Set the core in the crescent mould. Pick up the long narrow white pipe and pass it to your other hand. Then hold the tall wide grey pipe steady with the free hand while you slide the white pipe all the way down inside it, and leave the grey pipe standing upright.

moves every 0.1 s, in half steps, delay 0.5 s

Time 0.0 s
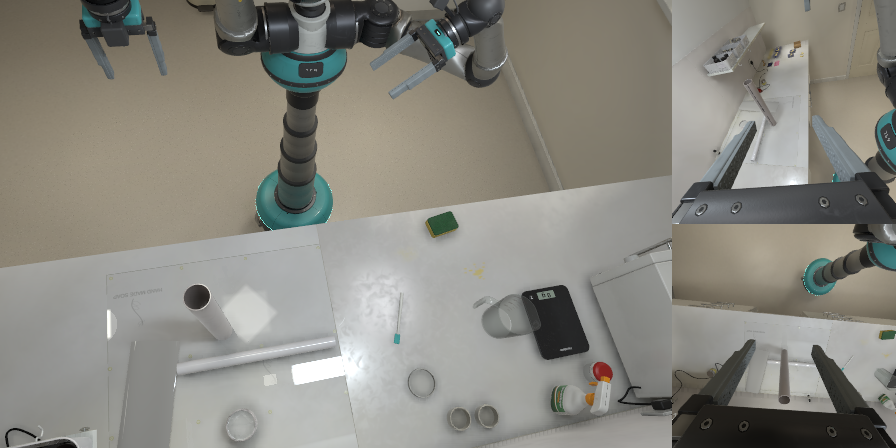C567 R429671391499600500598500519080e468646434 L546679404423549459464519591080e617710445

hold
R500502500 L500502500
R500508500e500508500 L500508500e500508500
R500516500e500518500 L500516500e500516500
R500524500e498526500 L500524500e500524500
R500532500e498534500 L500532500e500532500
R500538500e500540500 L500538500e500540498
R500546500e504542499 L500546500e500544500
R500552500e509540502 L500552500e503548505
R500550500e507540503 L500550500e503546505
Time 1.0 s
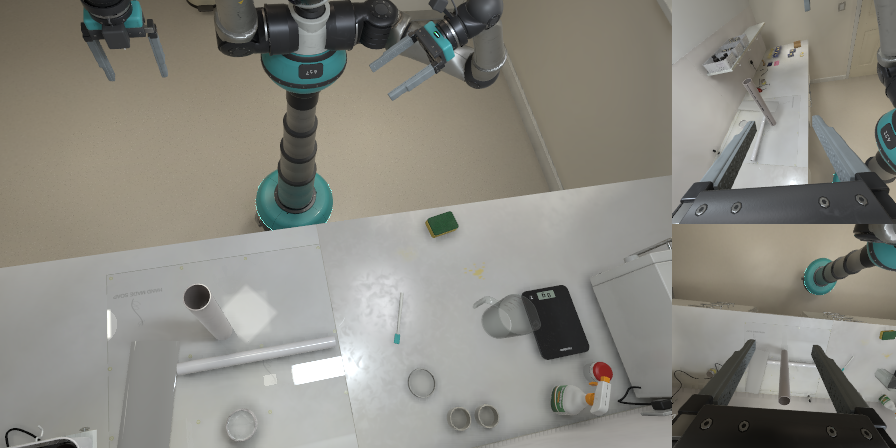C567 R429674391499600500598501519080e468649435 L546682404423549459464519591080e617713445

R500542500e502540502 L500542500e500542500
R500538500e500540500 L500538500e500540498
R500540500e500540500 L500540500e500540500
R500542500e500542500 L500542500e500542500
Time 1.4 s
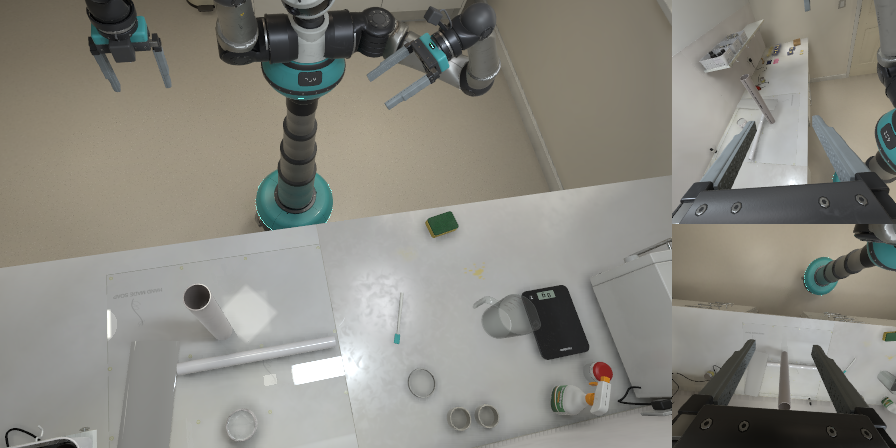C567 R429683391500600500598500519080e469658435 L546691404423549459464519591080e618723446

R500538500e498542500 L500540500e500540498
R500540500e500540500 L500540500e500540500
R500540500e500540500 L500540500e500540500
R500538500e500540500 L500538500e500538500
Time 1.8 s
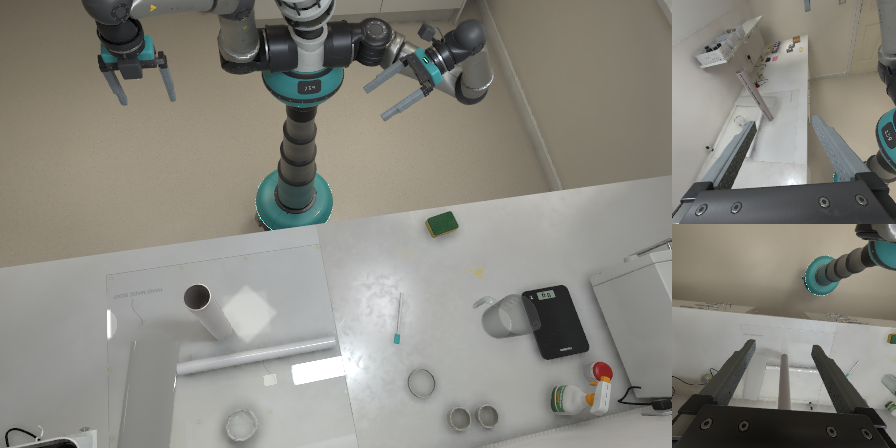C567 R429693391499600500598501519080e469667435 L546701404423549459464519591080e618732446

R500538500e498540500 L500538500e500538498
R500542500e500540500 L500542500e500542500
R500542500e500542500 L500542500e500542500
R500538500e500542500 L502538500e500538500
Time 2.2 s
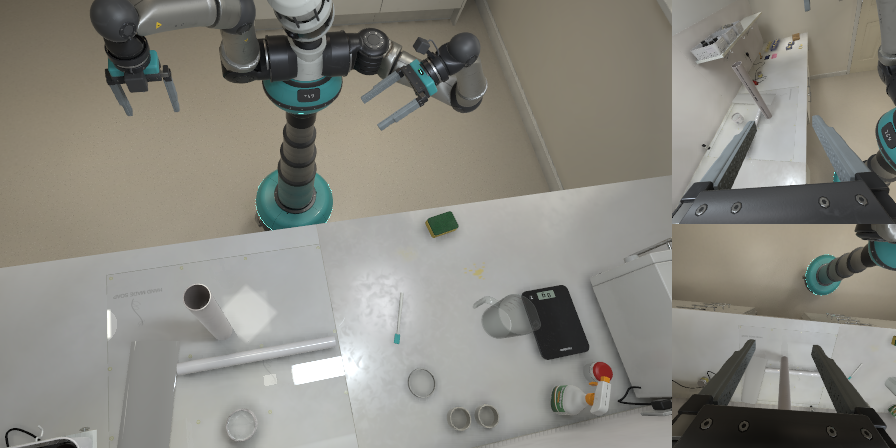C567 R429702391500600500598500519080e469676435 L546710404423549459464519591080e618741446

R500540500e500542500 L500540500e500540500
R500540500e500542500 L500540500e500540500
R500542500e500542500 L500542500e500542500
R500542500e502542500 L500542500e500542500
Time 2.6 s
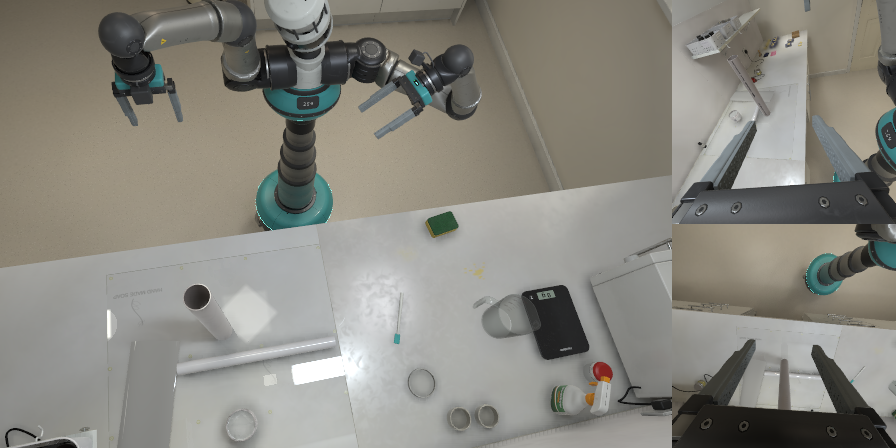C567 R429711391500600500598500519080e469685435 L546719404423549459464519591080e618750446

R500540500e500540500 L500540500e500540498
R500538500e500540500 L500538500e500540500
R500540500e500540500 L500540500e500540500
R500540500e500540500 L500540500e500540500
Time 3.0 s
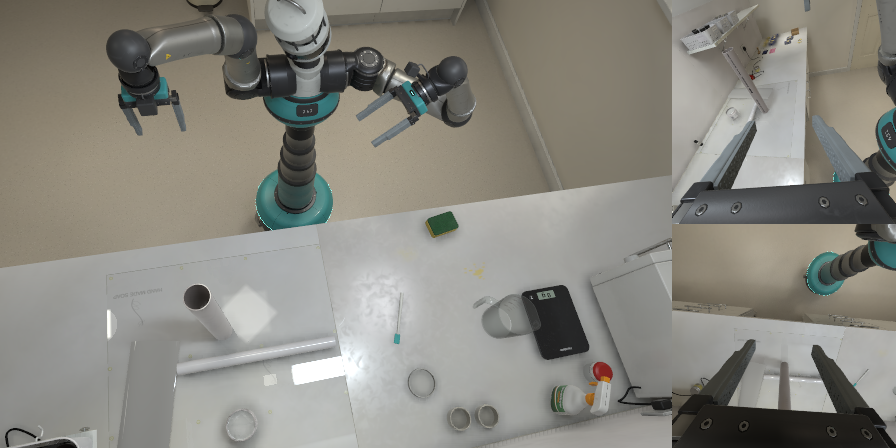C567 R429719391499600500598501519080e469694435 L546727404423549459464519591080e618759446

R500540500e500540502 L500540500e500540500
R500540500e500540502 L500540500e500540500
R500538500e498540500 L500538500e500538500
R500540500e500540500 L500540500e500540500
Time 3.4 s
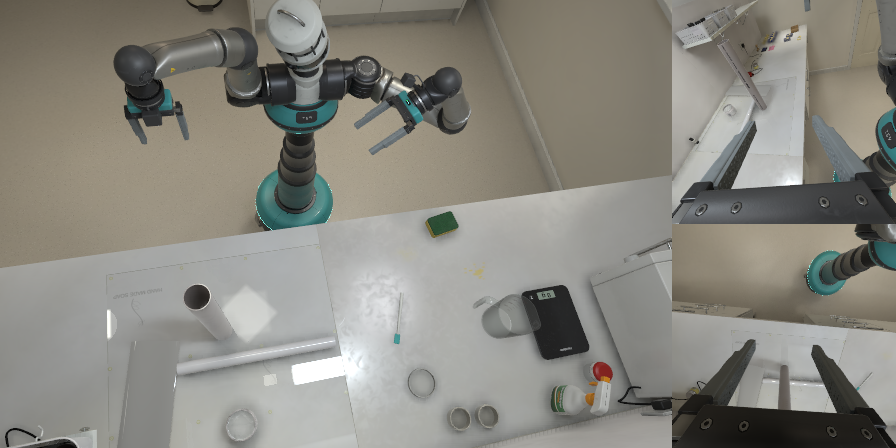C567 R429728391499600500598500519080e469703435 L546736404423549459464519591080e618768446

R500540500e500540500 L500540500e500540498
R500536500e498540498 L500536500e500538498
R500530500e493540497 L500530500e497532497
R500524500e491536498 L500524500e497526495
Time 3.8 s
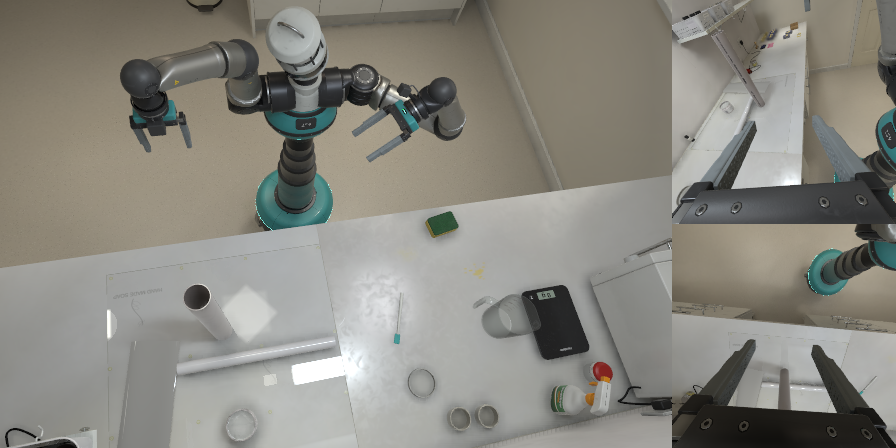C567 R429737391499600500598501519080e469711435 L546745404423549459464519591080e618776446

R500516500e496522499 L500516500e497516497
hold
hold
R507512486498494500466
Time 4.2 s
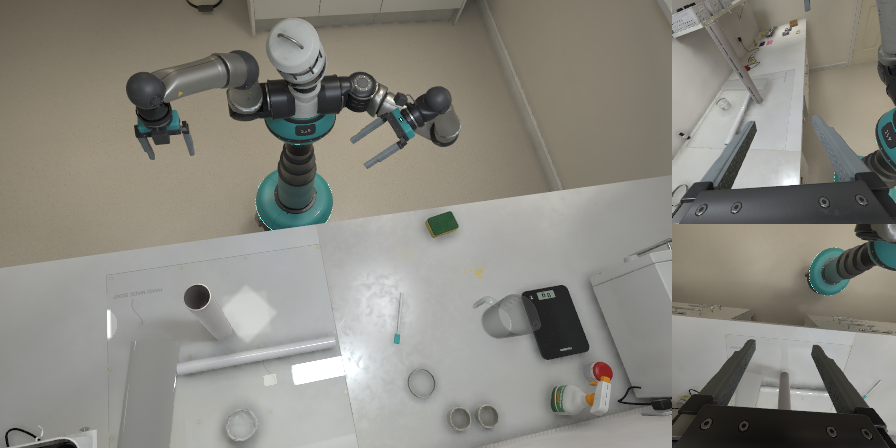C567 R429745391500600500598500519080e468720435 L546753404423549459464519591080e618784445

R518524469497486503500
R530536450495478503500
R539546434493470504500
R545550427493466506500e529512483
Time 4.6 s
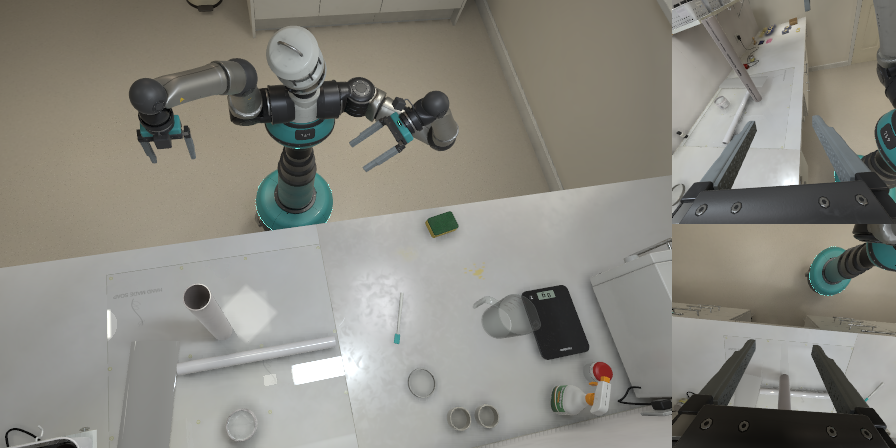C567 R429748391499600500598500519080e468723434 L546756404423549459464519591080e617786445

R551550423493464506500e527514482
R553550423491464504500e526514480
R555550423491464504500e531520475
R555548424491464504500e532526470
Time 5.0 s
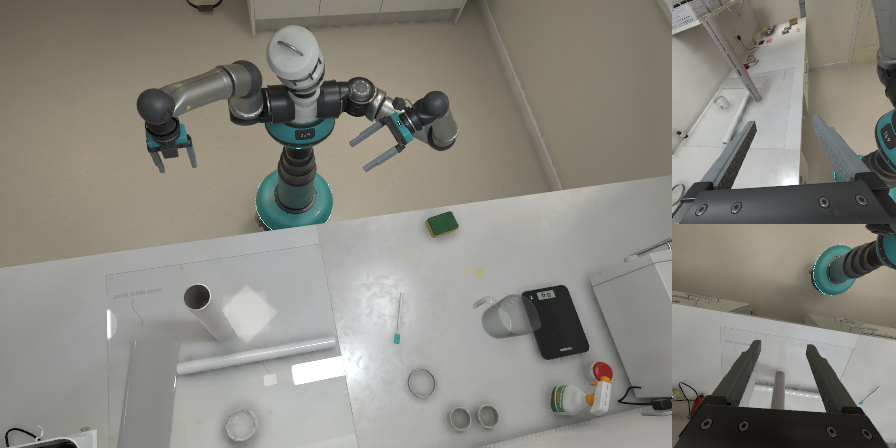C567 R434754383498600497595503531055e473724432 L546756404423549459464519591080e617787445

R557550424489464505500
R557548424489464505500
R559548424488464503500
R559548424488464503500
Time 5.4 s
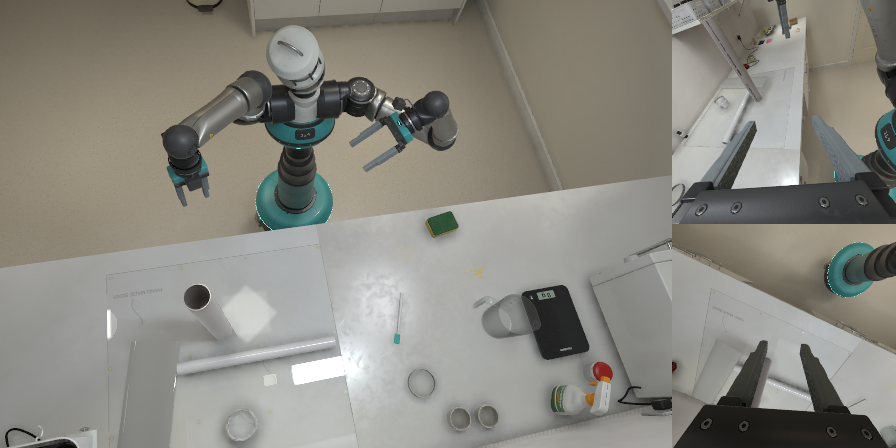C567 R445765366496599490583509555046e479728427 L546756404423549459464519591080e617787445

R561550423488464503500
R563550423486464503500
R563552421484466503500e517542464
R565552422484466503500e520550461
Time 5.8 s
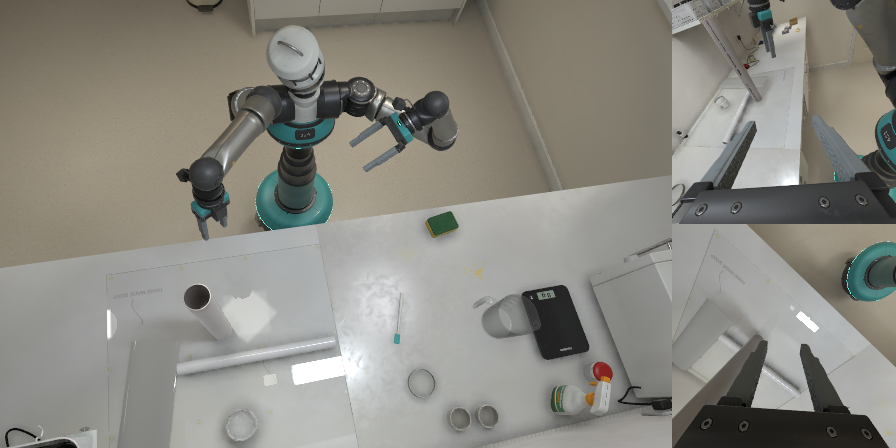C567 R457775349496598482565516575046e484734420 L546756404423549459464519591080e617787445

R565552424484466503500e514552462
R563552425482468504500e511552465
R561554425480470504500e509554467
R563556425479470505500e506556470
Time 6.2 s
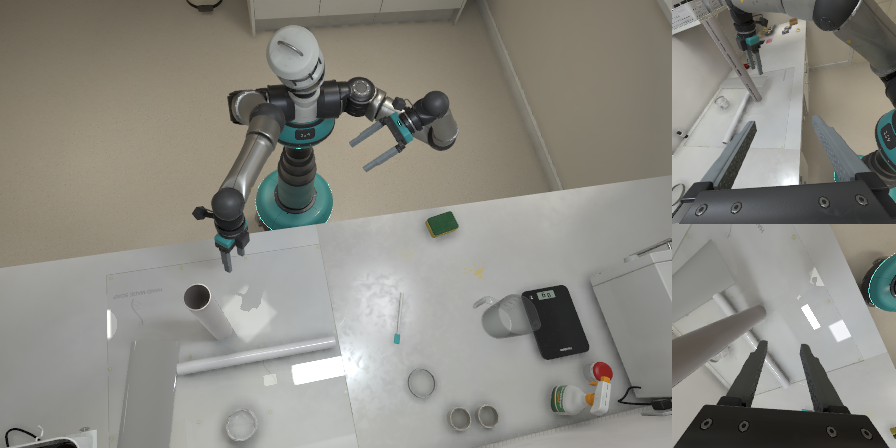C567 R470786332500596473542525587046e487742412 L546756404423549459464519591080e617787445

R562558427477472505500e508562472
R559564434474474504500
R555566441473476506500
R542560456473480506500
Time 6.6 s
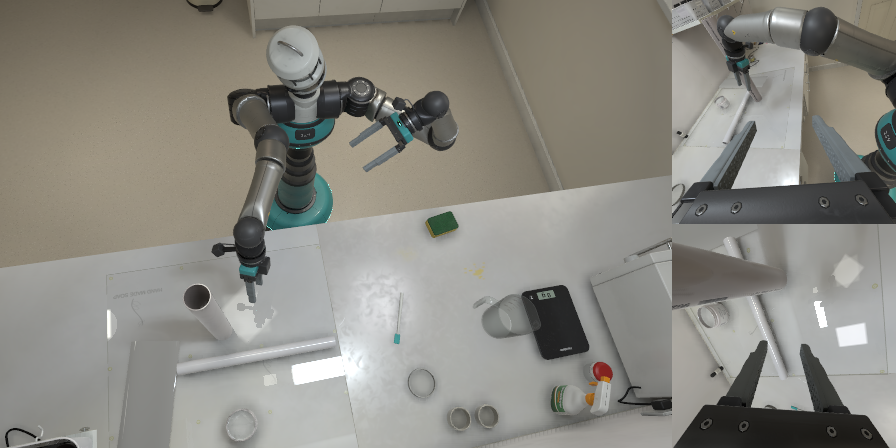C567 R484798315504592462518537591046e489754404 L546756404423549459464519591080e617787445

R525552474475486506500
R508538492480492504500
R500526502489496505500
R497514503
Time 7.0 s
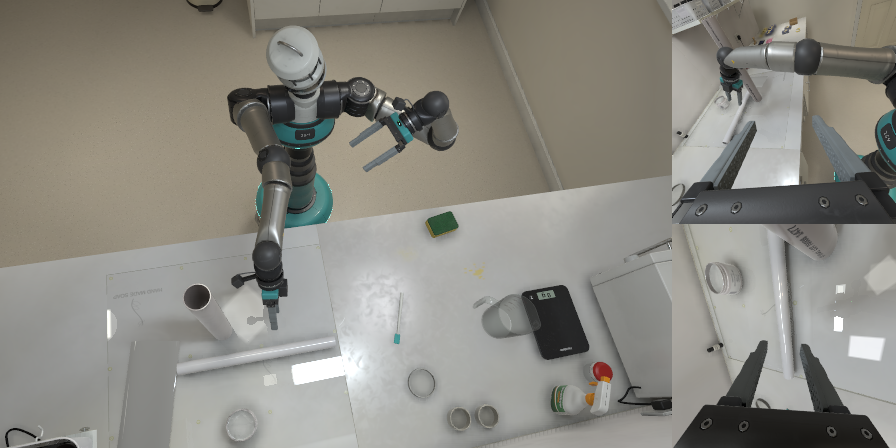C567 R497811300510585448497552585046e492767398 L546756404423549459464519591080e617787445

R498506502498500500500
hold
hold
R499514496500500500494
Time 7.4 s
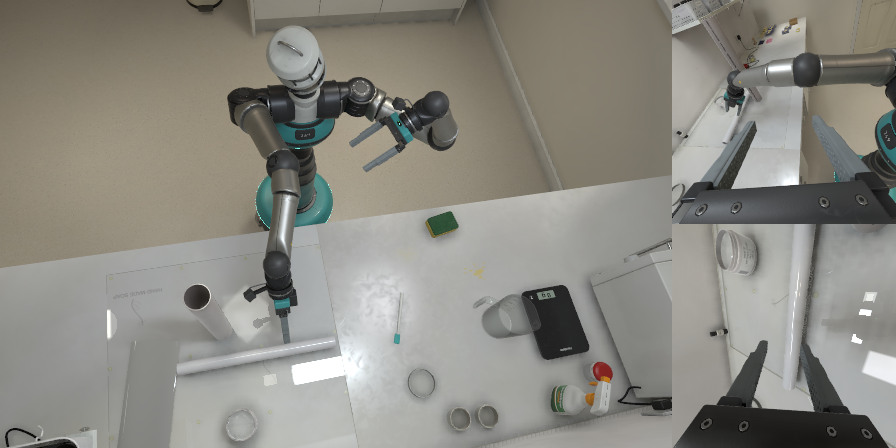C567 R502821296513576436487565575046e498767401 L546756404423549459464519591080e617787445

R498530492
R497544484
R499546478
R501542477
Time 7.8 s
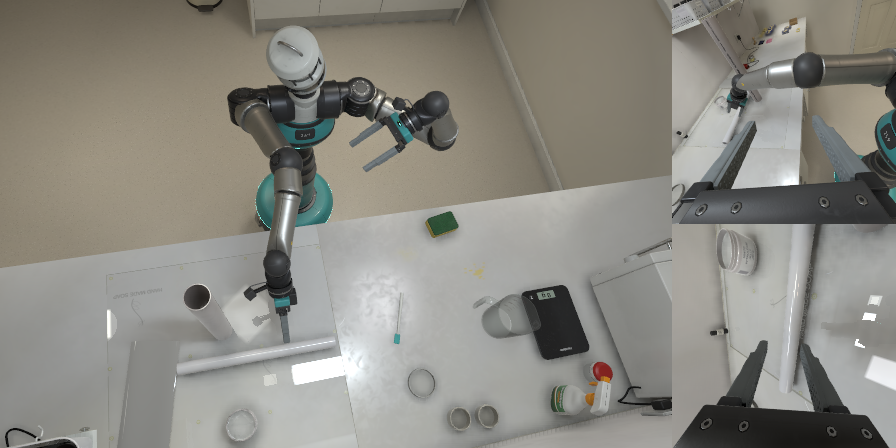C567 R502823296512575435486566574046e498767401 L546756404423549459464519591080e617787445

R504532479
R502522483
R502514489
R501506496
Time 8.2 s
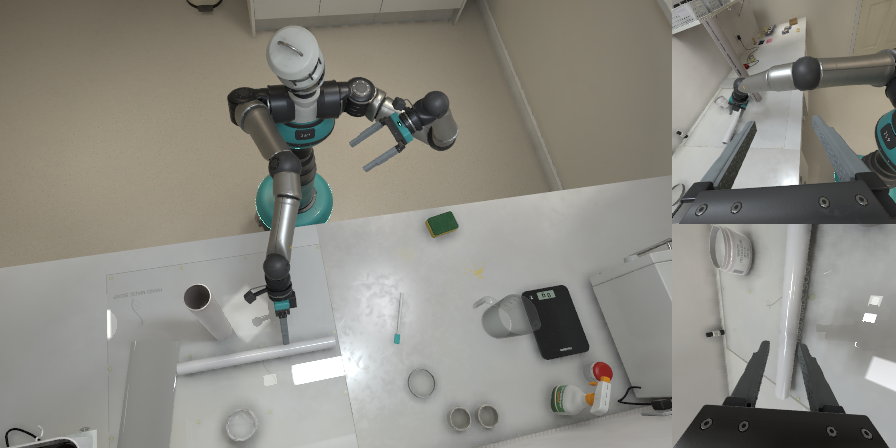C567 R502830293512575435486566574040e496774398 L546756404423549459464519591080e617787445

hold
hold
hold
R500502498
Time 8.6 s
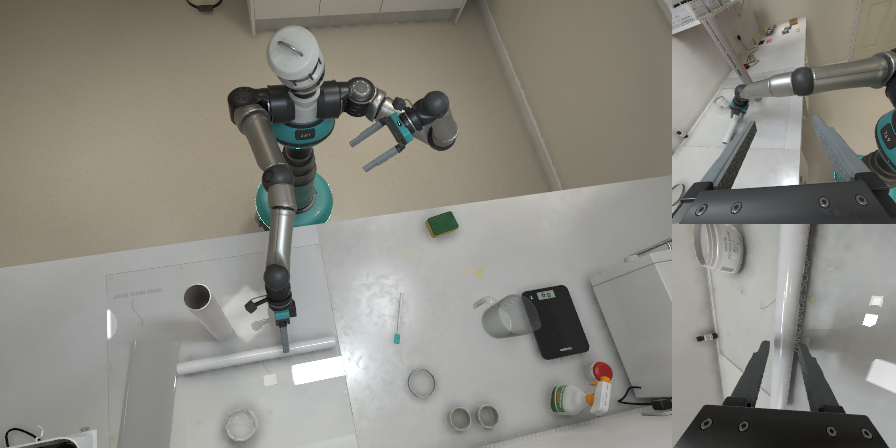C567 R502836289512575435486566574040e492781395 L546756404423549459464519591080e617787445

R502504498
R499504496
R499502496
R500504498
R502504498
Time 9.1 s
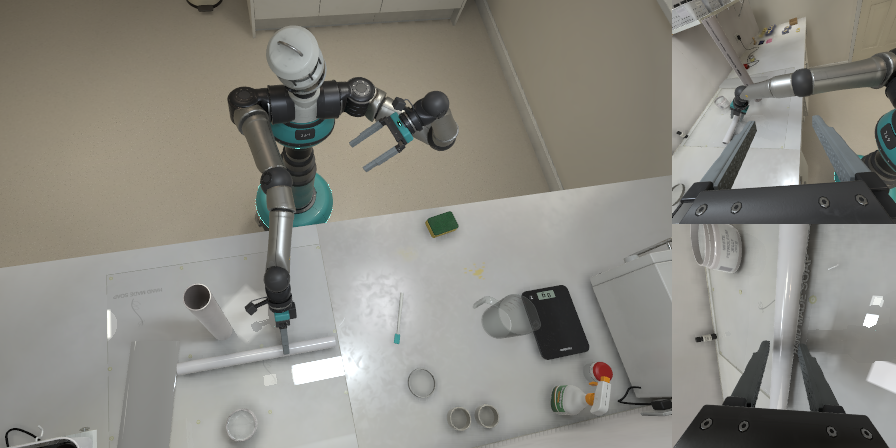C567 R502836289512575435486566574040e492782395 L546756404423549459464519591080e617787445

R501504496
R500500500
hold
hold
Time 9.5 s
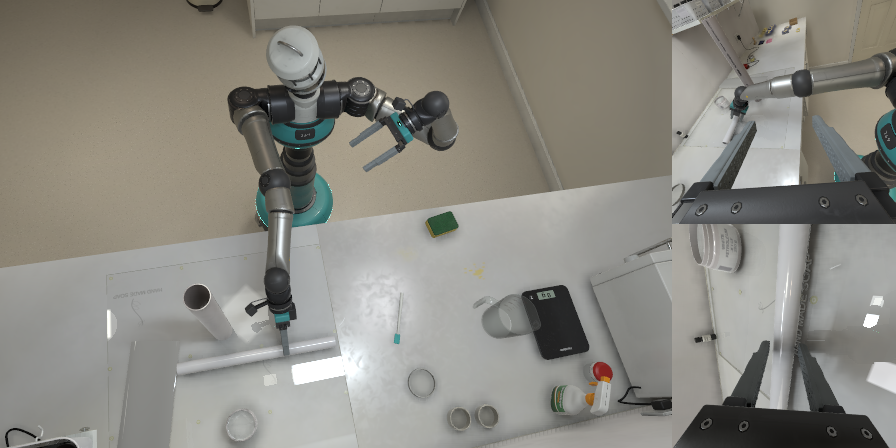C567 R502837288512575435486566574040e491784394 L546756404423549459464519591080e617787445

hold
hold
hold
R500500500500500500489
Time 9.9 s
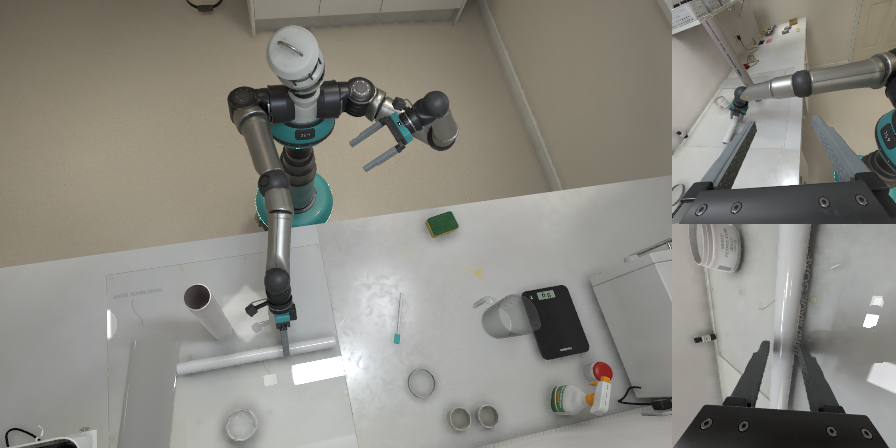C567 R503837288512575435486566574040e491784394 L546756404423549459464519591080e617787445

R500502498
hold
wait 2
R500504500500500500497
hold
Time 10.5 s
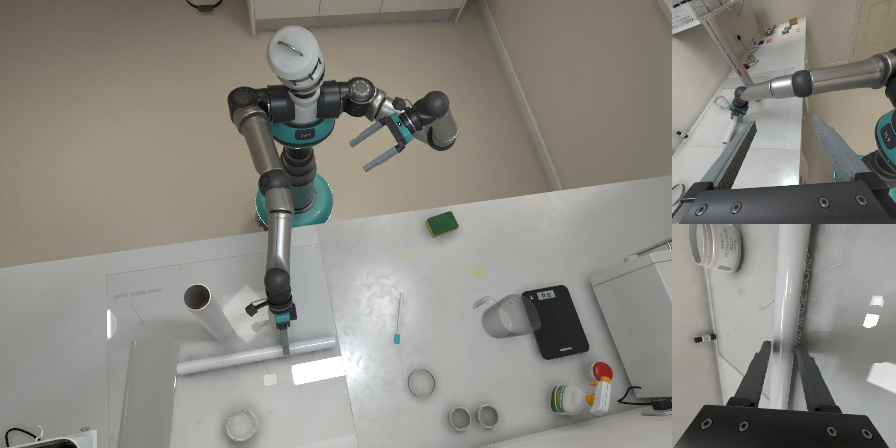C567 R503837288512575435486566574032e490784394 L546756404423549459464519591080e617787445

hold
R501502504502496500500
R504502509504494501500
R505502515507490503500
R509502523509486502500
R510500528513482503500
R512500534515480505500e503488503
R508500535513478505500e509490504
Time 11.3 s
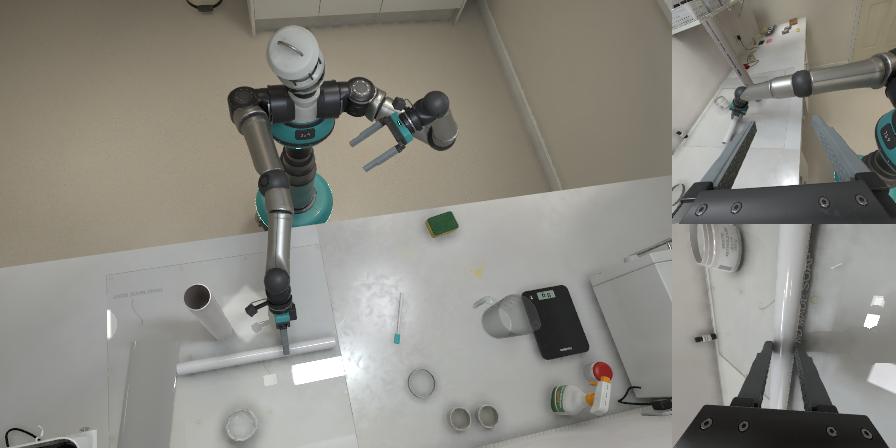C567 R503837288513575436485566574031e491783394 L546756404423549459464519591080e617787445

R508500537513476505500e507490505
R508500537514476507500e502492502
R504500536514476507500
R501500534514476507500
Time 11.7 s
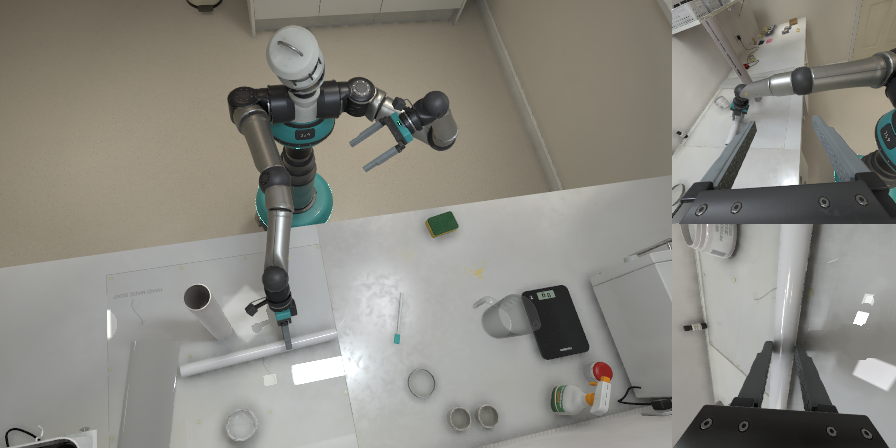C567 R505837294518581444476559577031e491780395 L546756404423549459464519591080e617787445

R497500535512476508500
R497500535512476510500
R495500534512476510500
R490500531510476508500
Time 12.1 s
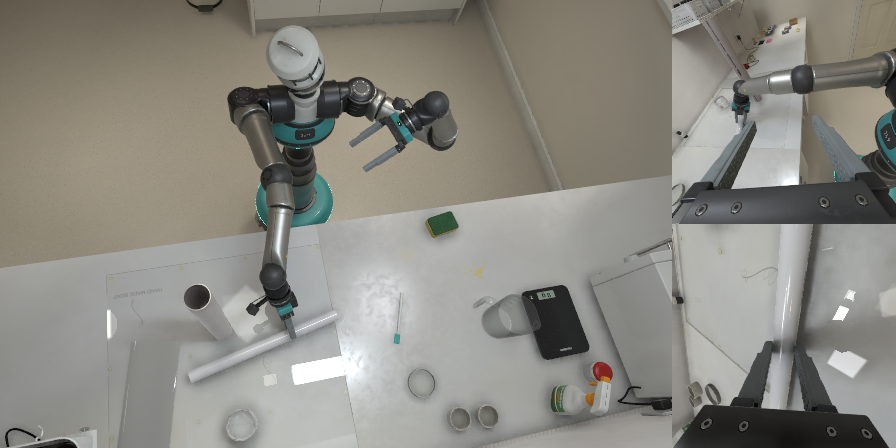C567 R506837302523587456460550577031e492778395 L546756404423549459464519591080e617787445

R488500531508476508500
R490502529508478508500
R491502524508480507500
R491502516505486505500
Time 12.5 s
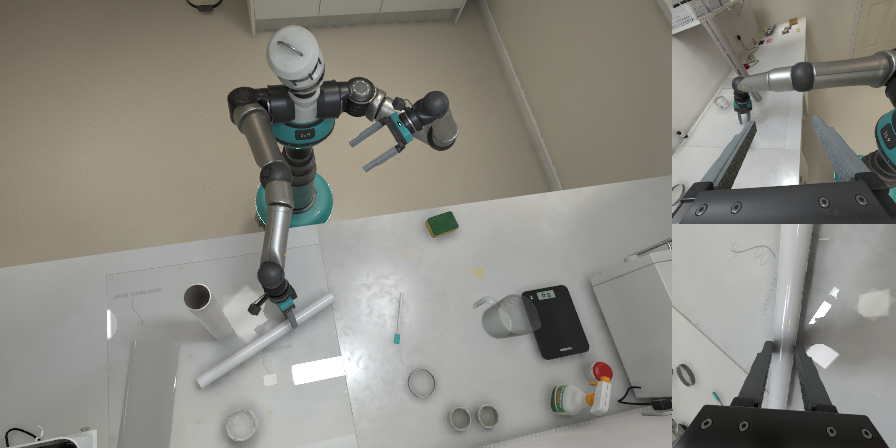C567 R506837309524592469444539573031e491776395 L546756404423549459464519591080e617787445

R494504510503492503500
R497504505
R498504502500498502500
hold
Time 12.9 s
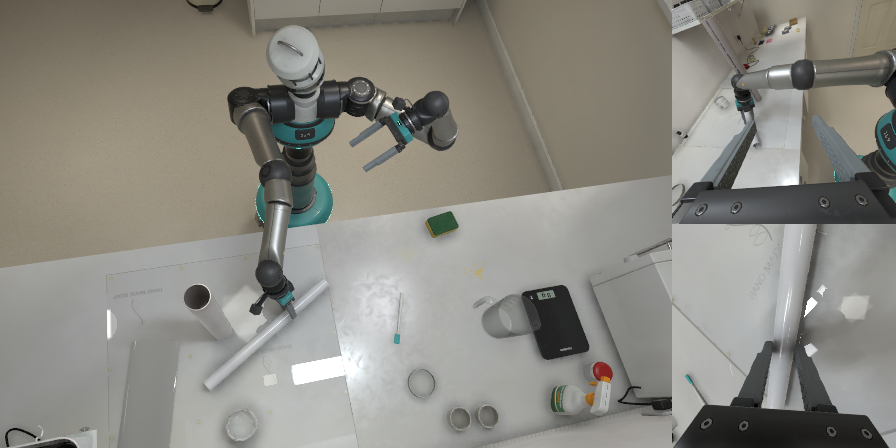C567 R504837316523595479430531565031e491775396 L546756404423549459464519591080e617787445

hold
R500504500500498500511
hold
hold
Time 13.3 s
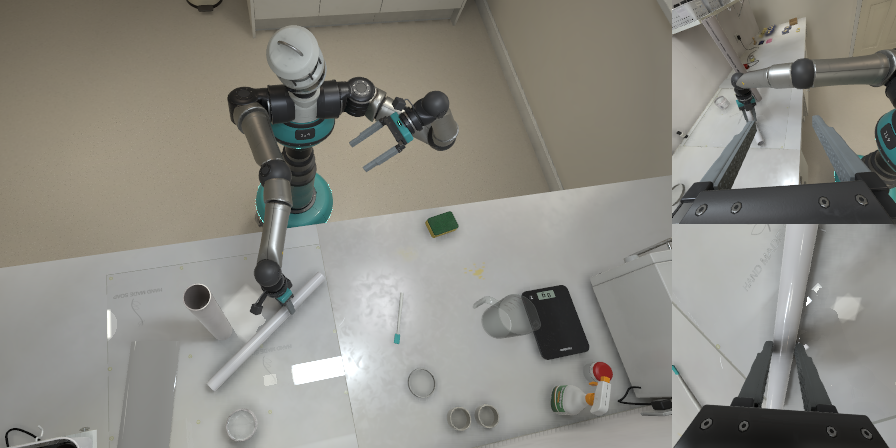C567 R503837318522596482426528561031e491774396 L546756404423549459464519591080e617787445

hold
R500500498500502500500
R502506498500504500500
R503512497502506500500
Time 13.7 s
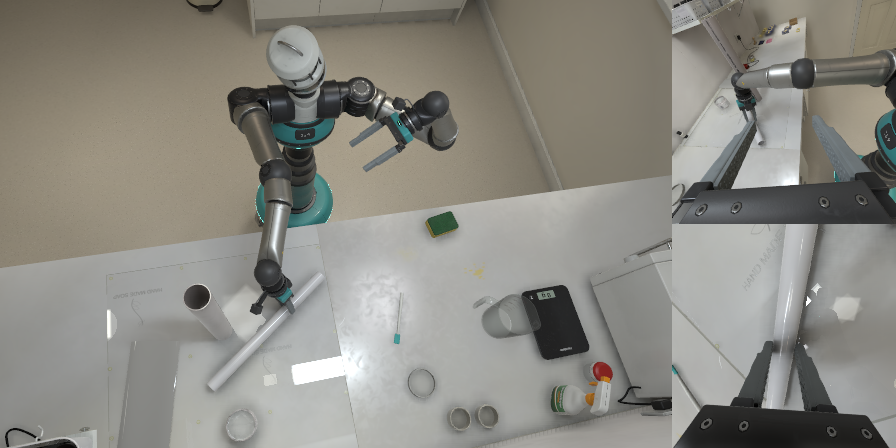C567 R502837318522596483426528561040e491774396 L546756404423549459464519591080e617787445

R503512497502506500500
R502508498500506500500
R500504500
hold
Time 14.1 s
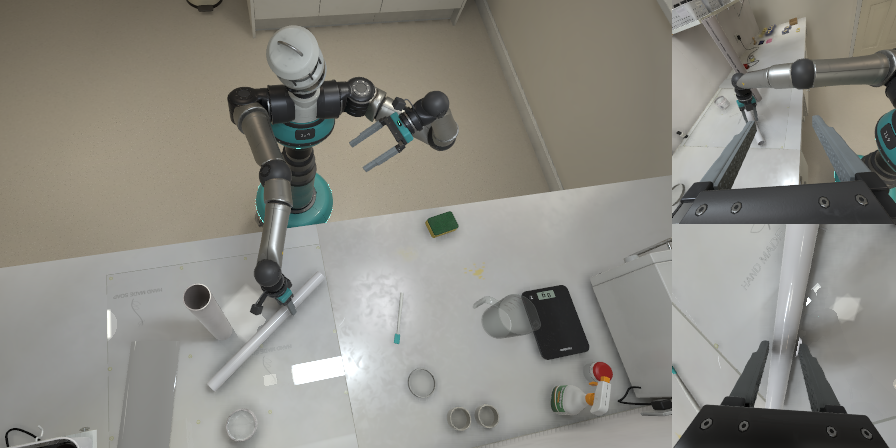C567 R502837318522596482426528561042e491775396 L546756404423549459464519591080e617787445

hold
R500500500500500500460
R500500500500500500460
R500500500500500500462
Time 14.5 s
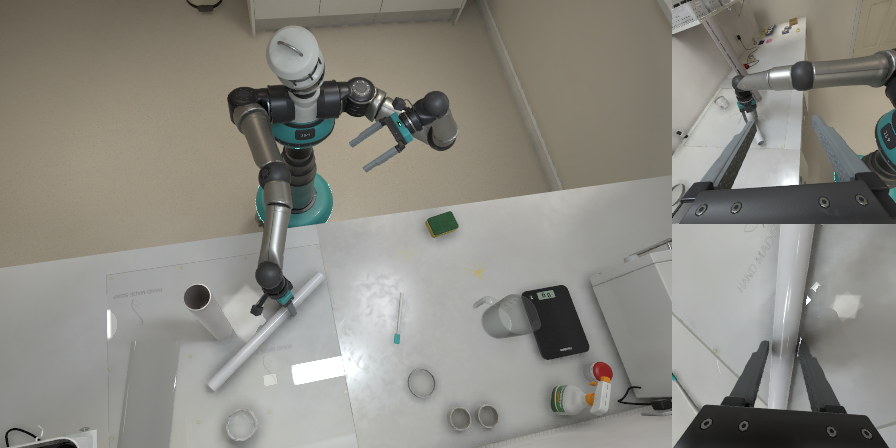C567 R503840317521596482429528565042e492776396 L546756404423549459464519591080e617787445

R500500500
hold
hold
R500498500 L500498500
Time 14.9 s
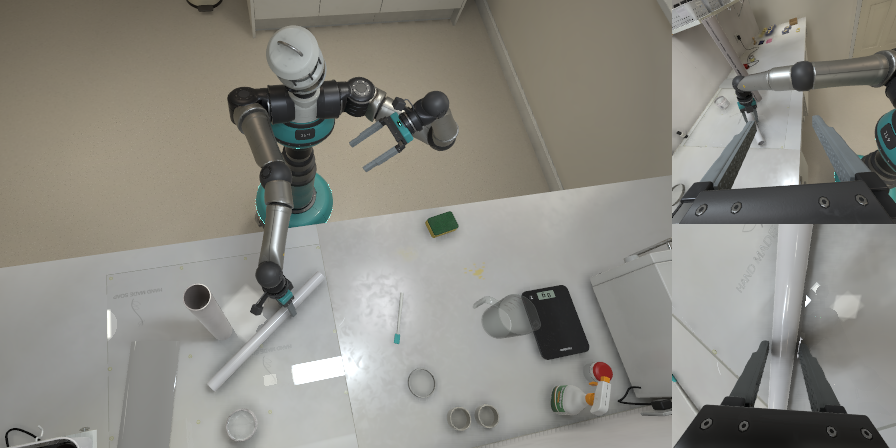C567 R503840317521596482429528565034e492776396 L546756404423549459464519591080e617787445

R500494500 L500494500
R500486500e495488497 L500488500e502486500
R500478498e496478499 L500480500e500480502
R502472498e500472498 L500474502e500474502
R500468500e502466500 L500468502e500468500
R500462500e502464500 L500464500e500464498
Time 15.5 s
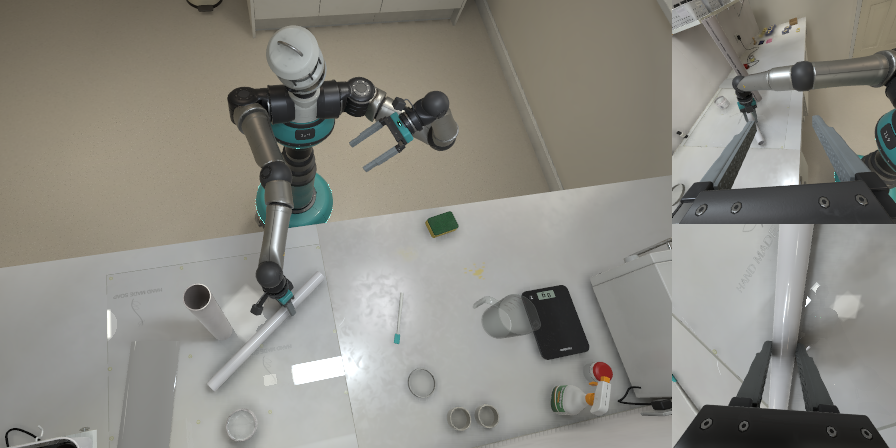C567 R503840317521596482429528565033e492776396 L546756404423549459464519591080e617786445

R500454500e500462500 L500458500e499458494
R500458500e500462500 L500458500e497460497
R500462500e500464500 L500464500e500464498
R500468500e500468500 L500470500e502468500
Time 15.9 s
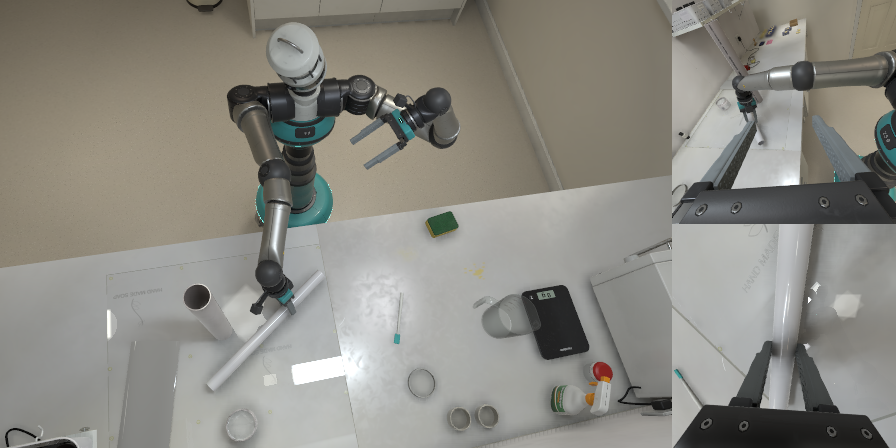C567 R503835317522596482429528565033e491770395 L546751404423549459464519591080e617781445

R500470500e502470498 L500470500e502470498
R500468500e502468500 L500466500e502466498
R500466500e502466500 L500466500e500466500
R500468500e502468498 L500470500e502468502
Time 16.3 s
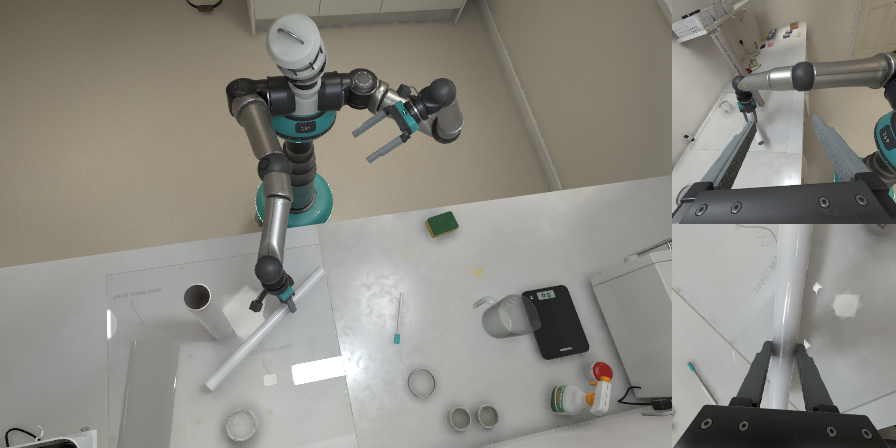C567 R503826317522596482429528565033e491762396 L546742404423549459464519591080e617772444

R500466500e500466500 L500466500e502466500
R500466500e502466500 L500468500e502468498
R498466498e500466500 L500468502e500468500
R500468500e502468498 L500470500e502468500
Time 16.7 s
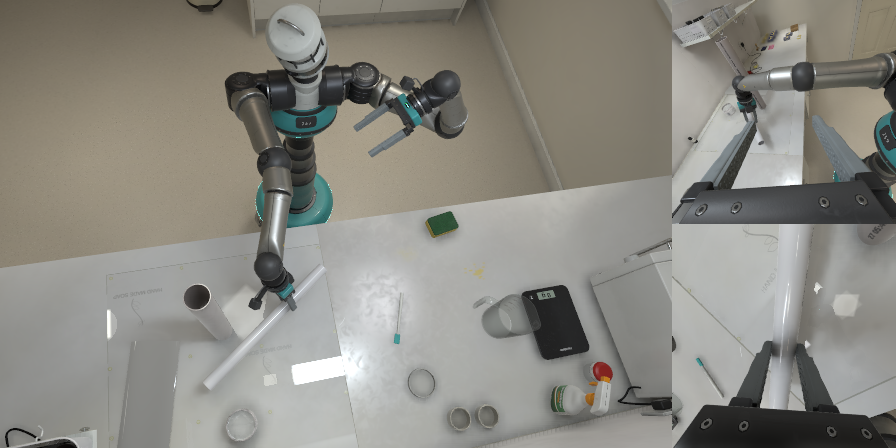C567 R503819317522596482429528565033e491755396 L546735404423549459464519591080e617765444

R500466500e502464498 L500466500e502466500
R500460500e500460500 L500460500e500460500
R500462500e500464500 L500464500e500464500
R500466500e500468500 L500468500e502468498
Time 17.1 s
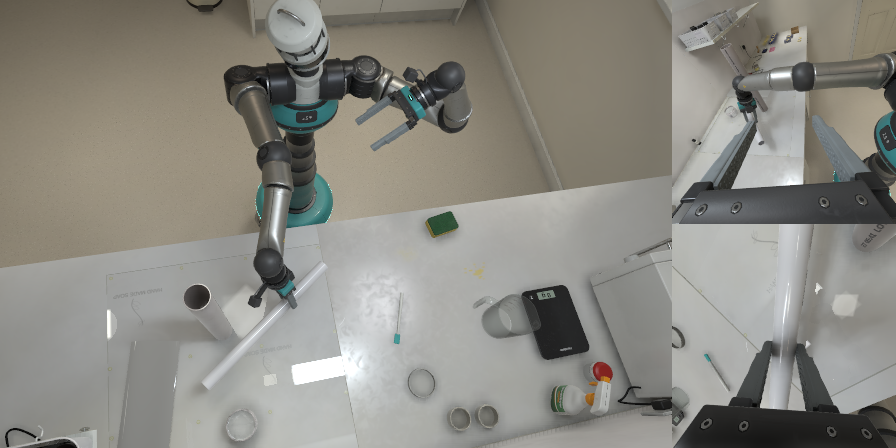C567 R503811317522596482429528565033e491748395 L546728404423549459464519591080e617758444

R500470500e502470500 L500470500e500470500
R500470498e502470500 L500472500e502472502
R500468500e502466500 L500468502e502468502
R500462500e502462500 L500462502e500464500
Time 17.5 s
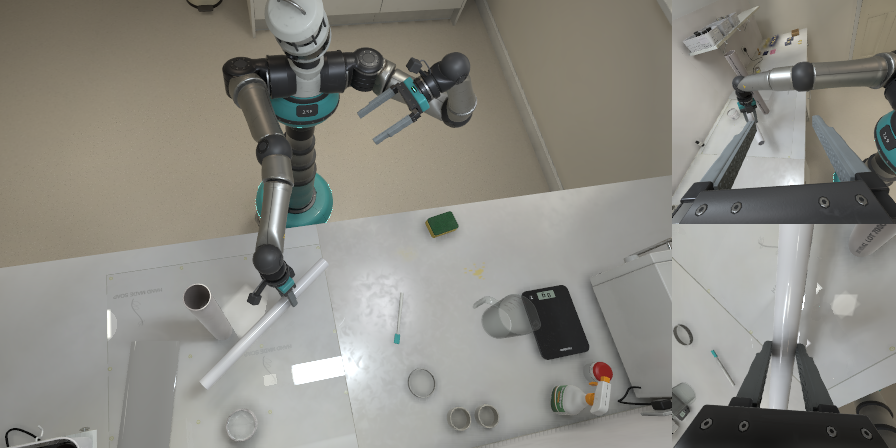C567 R503804317522596482429528565033e491740395 L546720404423549459464519591080e617750444

R500460500e500462500 L500462500e500462498
R500462500e500464500 L500464500e500464500
R500470500e502470500 L500472500e500470502
R500472500e502472500 L500472500e500472500
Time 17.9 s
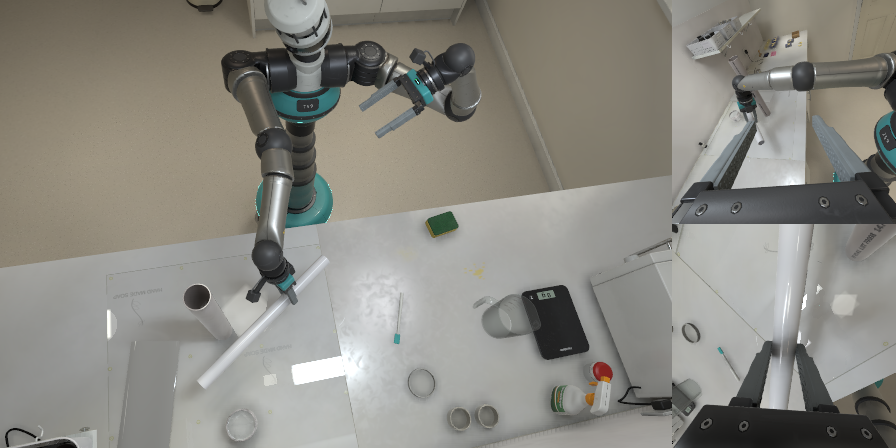C567 R503797317522596482429528565033e491733395 L546713404423549459464519591080e617743444

R500470500e502470500 L500470500e500470498
R500468500e500466500 L500468500e502466500
R500468500e500468500 L500468500e500468500
R498470500e502472500 L500472500e502470500
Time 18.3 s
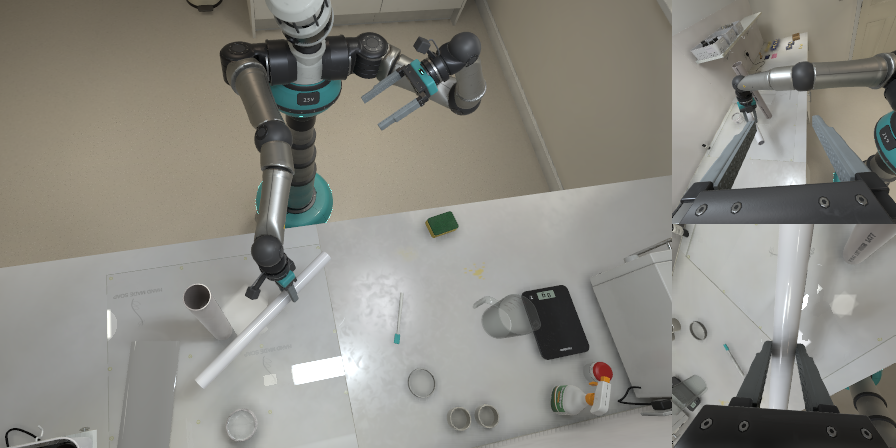C567 R503789317522596482429528565033e491726395 L546705404423549459464519591080e617736444

R500470500e502472500 L500472500e502472498
R500472500e500470500 L500472500e502470498
R500468500e500468500 L500470500e502468498
R500468500e502468498 L500470502e502468498
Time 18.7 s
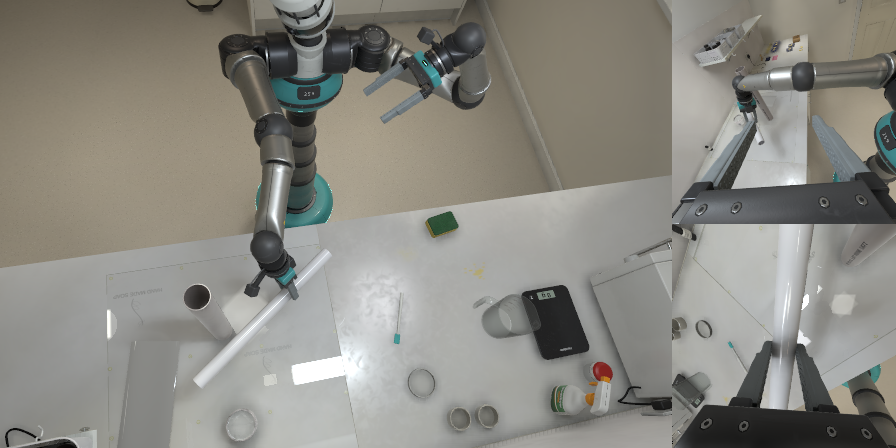C567 R503783317522596482429528565033e491719396 L546699404423549459464519591080e617729444

R500466500e502466500 L500466502e500466500
R500466500e502466498 L500468500e502466500
R500466500e502466498 L500466500e502466500
R500466500e502464498 L500466500e502464500
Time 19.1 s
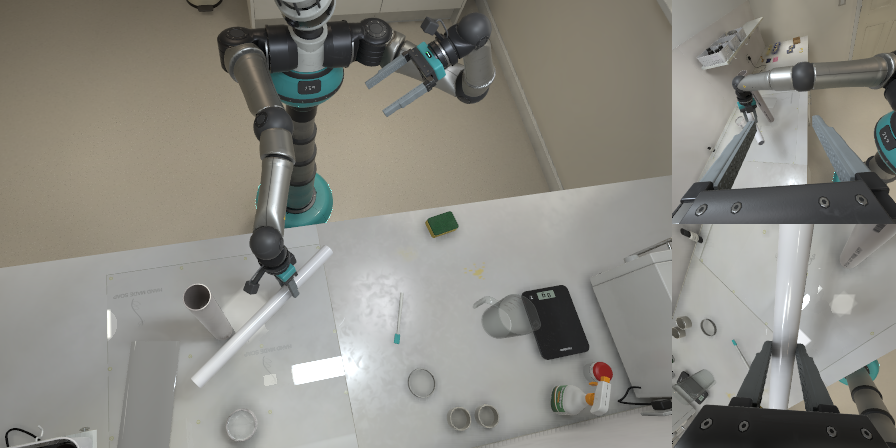C567 R503776317522596482429528565033e491713396 L546693404423549459464519591080e617723444

R500462500e502462498 L500462500e502462500
R500460500e502460500 L500460500e502460500
R500460500e500462500 L500462500e502460500
R500464500e500466500 L500466500e502464500
